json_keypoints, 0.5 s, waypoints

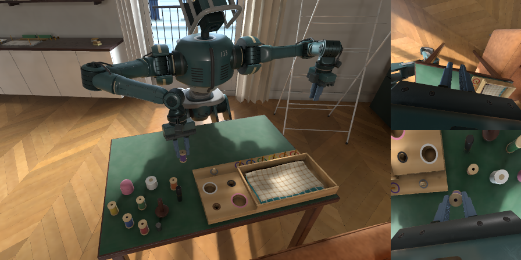R 444 -200 109, 24 3 -97, 13 -99 0, 26. L 320 423 185, 1 1 -100, 100 1 1, 16. Base. Camera 1037 -274 666, -78 16 -61, 23 97 -3
{"right": {"points": [415.2, -203.2, 225.5, 441.2, -176.9, 109.0, 447.4, -222.8, 109.2]}, "left": {"points": [318.2, 422.6, 305.0, 337.5, 423.6, 185.2, 301.6, 423.3, 184.8]}, "base": [0.0, 0.0, 0.000]}

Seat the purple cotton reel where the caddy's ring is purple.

{"right": {"points": [446.6, -14.6, 226.3, 459.3, 19.5, 109.9, 483.2, -17.3, 110.0]}, "left": {"points": [318.3, 422.7, 304.8, 337.5, 423.7, 185.0, 301.6, 423.4, 184.6]}, "base": [0.0, -0.1, 0.000]}
